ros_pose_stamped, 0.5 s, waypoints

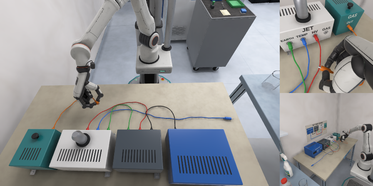R 571 -299 935, 14 43 -89, 70 -68 -22, 0, tips 24 51 154, 26 80 156, 9 64 90, -14 61 79, -32 59 72. Base. Camera 955 -2 1564, -58 -7 -81, -3 100 -6
pose: {position: {x: 0.5713, y: -0.2986, z: 0.9347}, orientation: {x: -0.906, y: -0.354, z: -0.148, w: 0.179}}
gripper: {position: 0.0000}
thumb: {thumb_x: 0.0242, thumb_y: 0.0512, thumb_z: 0.1541}
index: {index_x: 0.0261, index_y: 0.0796, index_z: 0.1561}
middle: {middle_x: 0.0091, middle_y: 0.0642, middle_z: 0.0895}
ring: {ring_x: -0.0144, ring_y: 0.0609, ring_z: 0.0795}
little: {little_x: -0.0315, little_y: 0.0594, little_z: 0.0723}
base: {forward: 0.0000, left: 0.0000, turn_left: 0.000}

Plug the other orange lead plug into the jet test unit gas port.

pose: {position: {x: 0.6422, y: -0.3708, z: 0.9229}, orientation: {x: -0.968, y: -0.069, z: -0.172, w: 0.171}}
thumb: {thumb_x: 0.0269, thumb_y: 0.0682, thumb_z: 0.1454}
index: {index_x: 0.0291, index_y: 0.0635, index_z: 0.1472}
middle: {middle_x: 0.0090, middle_y: 0.0639, middle_z: 0.0901}
ring: {ring_x: -0.0146, ring_y: 0.0612, ring_z: 0.0791}
little: {little_x: -0.0305, little_y: 0.0586, little_z: 0.0731}
base: {forward: 0.0002, left: -0.0001, turn_left: 0.001}
